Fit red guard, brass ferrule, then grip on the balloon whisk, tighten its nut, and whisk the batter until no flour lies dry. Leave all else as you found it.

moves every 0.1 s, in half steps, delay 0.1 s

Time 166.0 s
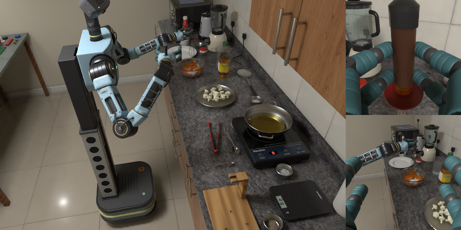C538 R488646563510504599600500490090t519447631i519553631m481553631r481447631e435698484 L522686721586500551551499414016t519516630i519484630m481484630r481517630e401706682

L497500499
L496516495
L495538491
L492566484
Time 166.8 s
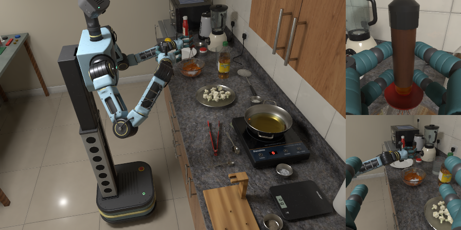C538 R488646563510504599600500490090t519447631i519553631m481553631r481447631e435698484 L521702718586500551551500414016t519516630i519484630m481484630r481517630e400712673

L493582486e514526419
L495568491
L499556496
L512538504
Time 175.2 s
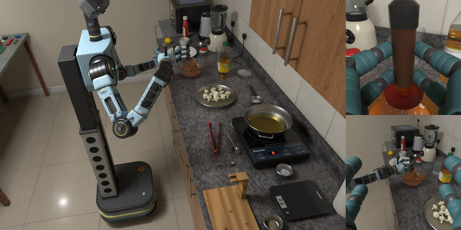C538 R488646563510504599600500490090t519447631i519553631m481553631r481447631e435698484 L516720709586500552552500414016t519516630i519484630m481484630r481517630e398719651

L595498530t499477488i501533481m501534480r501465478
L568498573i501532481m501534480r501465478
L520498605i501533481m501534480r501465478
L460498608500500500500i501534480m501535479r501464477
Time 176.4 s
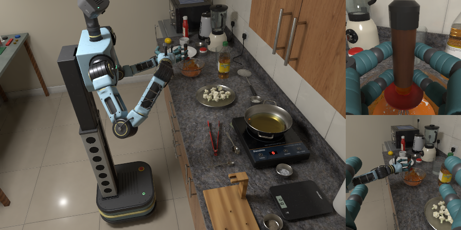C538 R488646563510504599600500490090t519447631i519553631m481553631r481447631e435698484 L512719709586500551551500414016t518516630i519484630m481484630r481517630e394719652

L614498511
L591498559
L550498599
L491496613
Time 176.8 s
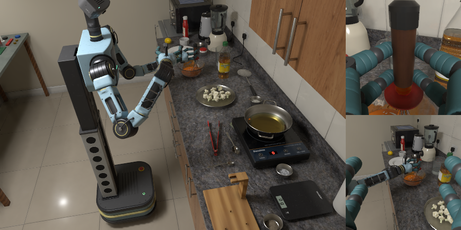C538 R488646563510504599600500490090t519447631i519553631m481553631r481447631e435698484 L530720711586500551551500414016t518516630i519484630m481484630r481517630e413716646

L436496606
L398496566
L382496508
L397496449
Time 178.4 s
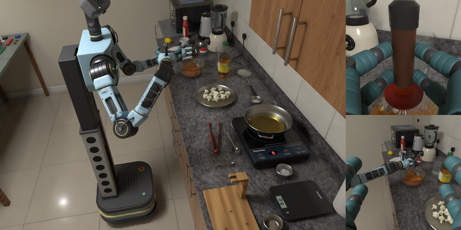C538 R488646563510504599600500490090t519447631i519553631m481553631r481447631e435698484 L523720726586500552552500414016t518516630i519484630m481484630r481517630e411715659

L406496427
L452496394
L507498383
L560498407e560504413
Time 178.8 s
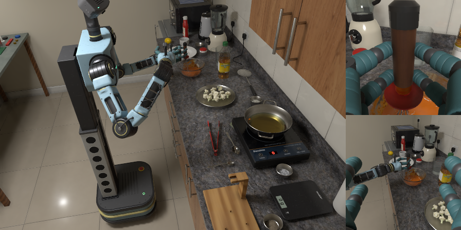C538 R488646563509504599600500491090t519447631i519553631m481553631r481447631e435698484 L510719715586500551551500414016t518516630i519484630m481484630r481516630e394718656

L600498446
L610498499
L599498552
L558498592
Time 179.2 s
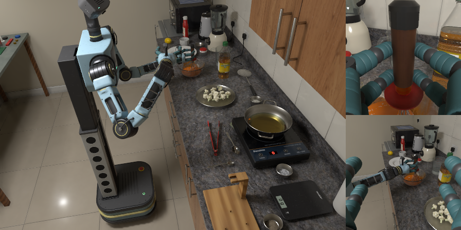C538 R488646563510504599600500490090t519447631i519553631m481553631r481447631e435698484 L525720707586500552552500414016t518516630i519484630m481484630r481517630e407718645

L505496615
L450496605
L405496568
L394496512
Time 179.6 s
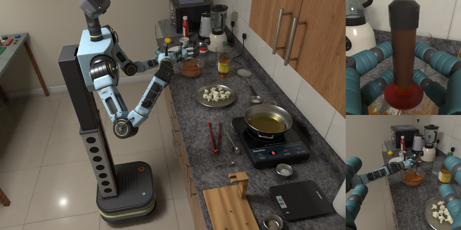C538 R488646563510504599600500490090t519447631i519553631m481553631r481447631e435698484 L526720724586500552552500414016t518516630i519484630m481484630r481517630e414714656

L409496458e398520494
L446496426
L491496414
L515498429
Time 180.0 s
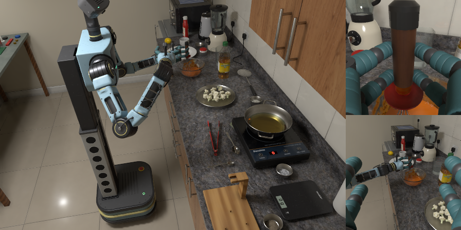C538 R487646563509504599600500491090t519447631i519553631m481553631r481447631e435698484 L513720718586500551551500414016t518516630i519484630m481484630r481517630e397717659

L517498458
L509498482
hold
hold
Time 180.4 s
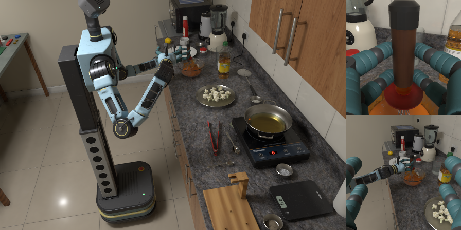C538 R488646563510504599600500490090t519447631i519553631m481553631r481447631e435698484 L516719711586500552552500414016t518516630i519484630m481484630r481517630e399719651

hold
hold
hold
hold
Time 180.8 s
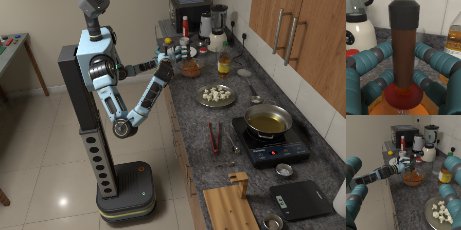C538 R488646563510504599600500490090t519447631i519553631m481553631r481447631e435698484 L516719711586500551551500414016t518516630i519484630m481484630r481517630e399719651

L500498500
L518498502
L539498503
L550498514
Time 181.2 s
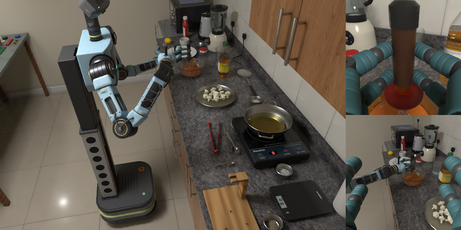C538 R488646563510504599600500490090t519447631i519553631m481553631r481447631e435698484 L518719711586500551551500414016t518516630i519484630m481484630r481517630e402718651

L547498526
L527498539
L504498547
L477498544
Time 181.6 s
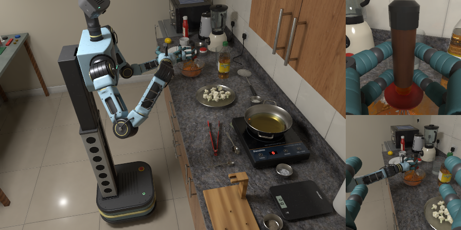C538 R488646563510504599600500490090t519447631i519553631m481553631r481447631e435698484 L525720715586500551551500414016t518516630i519484630m481484630r481517630e408717652

L459498534
L445498511
L443496488
L454496461e448512485
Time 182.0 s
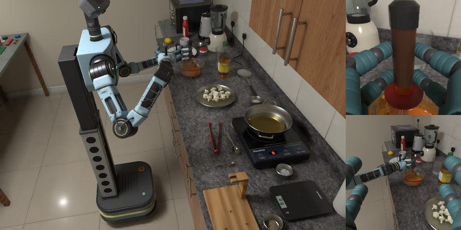C538 R488646563510504599600500490090t519447631i519553631m481553631r481447631e435698484 L518720720586500551551500414016t518516630i519484630m481484630r481517630e404717657

L472498440
L508498432
L541498437
L575496467
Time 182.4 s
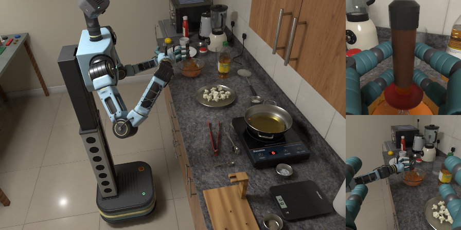C538 R488646563510504599600500490090t519447631i519553631m481553631r481447631e435698484 L515720711586500552552500414016t518516630i519484630m481484630r481516630e397719653

L590498502
L578498553
L548498589
L491498607
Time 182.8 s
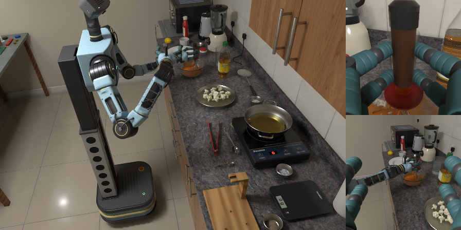C538 R488646563510504599600500490090t519447631i519553631m481553631r481447631e435698484 L529719713586500551551500414016t518516630i519484630m481484630r481517630e412716648

L437498599
L397498556
L382496503
L402496444
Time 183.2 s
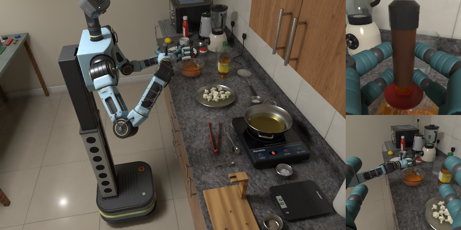C538 R488646563510504599600500490090t519447631i519553631m481553631r481447631e435698484 L520720726586500552552500414016t518516630i519484630m481484630r481517630e407715661

L434496403
L492496386e483516415
L543498394e538508410
L589498433t501476488i499535479m499536477r499463476
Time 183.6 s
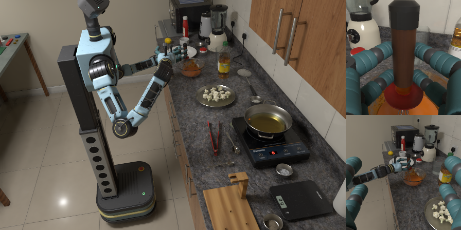C538 R488646563509504599600500490090t519447631i519553631m481553631r481447631e435698484 L511720712586500551551500414016t518516630i519484630m481484630r481516630e393719654

L612498480
L604498537
L577498581
L522498609
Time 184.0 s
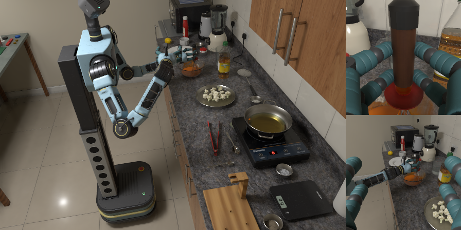C538 R488646563510504599600500490090t519447631i519553631m481553631r481447631e435698484 L528720709586500552552500414016t519516630i519484630m481484630r481517630e410717646

L466496614
L412496586
L383496541
L386498477
